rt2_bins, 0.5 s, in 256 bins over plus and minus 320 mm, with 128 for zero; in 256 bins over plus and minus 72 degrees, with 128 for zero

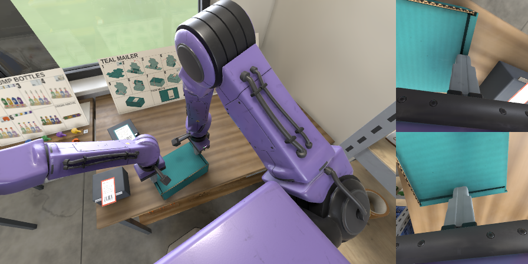R 418 -228 96, 2 0 -100, 100 5 2, 0. L 406 -17 96, 1 10 -99, -5 99 10, 0. Base. Head -32 54. Camera 106 -36 743, 50 -31 -81, -53 -85 0

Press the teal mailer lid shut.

0 131 133 131 128 128 128 254 131 133 130 128 128 128 255 128 128 128 128 128
